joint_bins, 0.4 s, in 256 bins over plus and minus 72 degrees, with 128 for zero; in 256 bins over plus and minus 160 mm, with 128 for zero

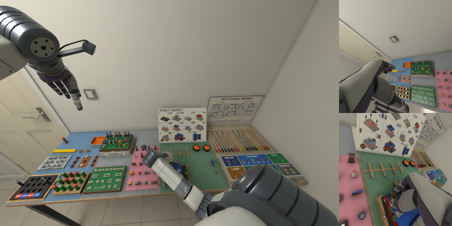R joints 7 7 -14 99 -29 -105 87, 469 -284 92, 0 0 -100, 14 -99 0, 4, tips 16 33 125, 15 61 127, 6 44 64, -10 42 57, -22 41 51. L joints 107 12 -74 78 68 -96 61, 616 -6 588, 0 0 -100, -100 0 0, 96, tips 15 12 123, 21 -106 124, 4 -106 125, -13 -107 122, -28 -104 102. Torso joints 859. Base. Camera 123 -51 788, 65 -50 -57, -61 -80 0

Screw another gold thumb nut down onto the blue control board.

115 162 120 146 169 174 79 38 128 121 127 127 135 128 128 128 132 128 126 130 128 126 130 128 128 128 127 128 129 127 255 128 128 128 128 128 128 128 128 128 128 128 128 128 128 128 127 128 128 128
